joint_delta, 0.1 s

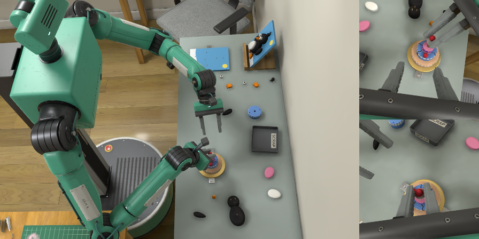R joints 12 33 -27 120 -142 70 -1, 543 -151 118, 50 43 -75, 66 -76 0, 17. L joints 40 19 -53 100 -119 70 -25, 553 -62 145, 9 -65 -75, -99 -14 0, 52. Torso joints 727. Base. Camera 598 -815 1521, -11 50 -86, 99 2 -11

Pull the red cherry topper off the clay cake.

R509512511520518521508483 L497460474475463483518500 B500500500
